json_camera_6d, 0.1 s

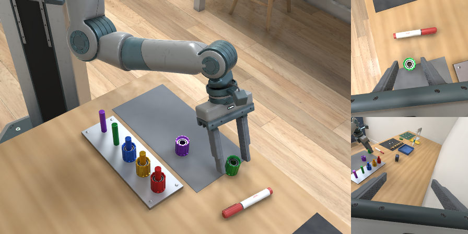R -518 -75 769, 73 69 0, -49 52 -71, 128. L 139 107 1039, 19 89 41, -85 36 -39, 63. Camera 839, 2 -71 -70
{"right": {"position": [-0.518, -0.075, 0.769], "rotation": [0.486, -0.512, -0.709, -0.486, 0.516, -0.706], "gripper": 0.128}, "left": {"position": [0.139, 0.107, 1.039], "rotation": [0.493, 0.274, -0.826, -0.850, 0.356, -0.389], "gripper": 0.063}}

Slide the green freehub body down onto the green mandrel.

{"right": {"position": [-0.518, -0.075, 0.769], "rotation": [0.485, -0.513, -0.708, -0.486, 0.515, -0.706], "gripper": 0.128}, "left": {"position": [0.138, 0.107, 1.040], "rotation": [0.494, 0.275, -0.825, -0.850, 0.356, -0.389], "gripper": 0.032}}
